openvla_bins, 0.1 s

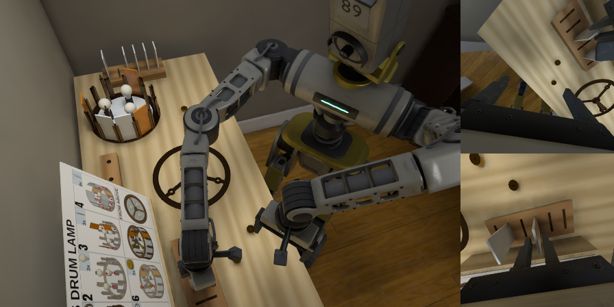R -76 306 805, -4 58 81, 35 77 -53, 22. L 118 207 746, -4 58 81, -83 -47 30, 110. Base. Camera 969, 4 -58 -81

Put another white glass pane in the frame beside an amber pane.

128 130 131 128 128 128 50 128 128 128 128 128 128 255 128 128 128
